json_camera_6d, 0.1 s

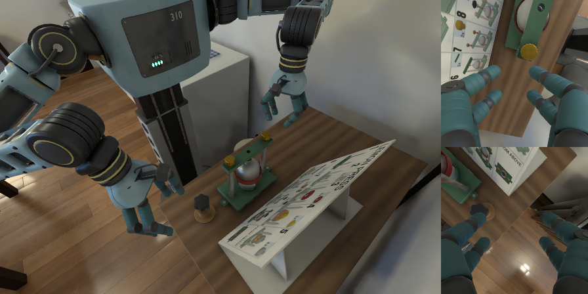R -110 127 412, 43 65 63, -13 73 -67, 69, tips 19 -43 131, 19 42 131, -19 42 131, -19 -42 131. L 169 -85 564, 2 74 67, -81 -38 44, 34, tips 18 25 130, 19 -25 131, -19 -25 131, -19 25 131. Base. Camera 620, -7 -68 -73
{"right": {"position": [-0.110, 0.127, 0.412], "rotation": [0.895, -0.206, -0.396, -0.129, 0.729, -0.672], "gripper": 0.069, "thumb": [0.019, -0.043, 0.131], "index": [0.019, 0.042, 0.131], "middle": [-0.019, 0.042, 0.131], "ring": [-0.019, -0.042, 0.131]}, "left": {"position": [0.169, -0.085, 0.564], "rotation": [-0.586, 0.553, -0.592, -0.810, -0.383, 0.444], "gripper": 0.034, "thumb": [0.018, 0.025, 0.130], "index": [0.019, -0.025, 0.131], "middle": [-0.019, -0.025, 0.131], "ring": [-0.019, 0.025, 0.131]}, "base": [0.000, 0.000, 0.000]}

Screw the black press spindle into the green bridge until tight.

{"right": {"position": [-0.097, 0.115, 0.439], "rotation": [0.921, -0.377, -0.104, 0.209, 0.699, -0.683], "gripper": 0.067, "thumb": [0.019, -0.042, 0.131], "index": [0.019, 0.042, 0.131], "middle": [-0.019, 0.042, 0.131], "ring": [-0.019, -0.042, 0.131]}, "left": {"position": [0.203, -0.084, 0.574], "rotation": [-0.298, 0.548, -0.781, -0.954, -0.159, 0.253], "gripper": 0.034, "thumb": [0.019, 0.025, 0.130], "index": [0.019, -0.025, 0.131], "middle": [-0.019, -0.025, 0.131], "ring": [-0.019, 0.024, 0.131]}, "base": [0.000, 0.000, 0.000]}
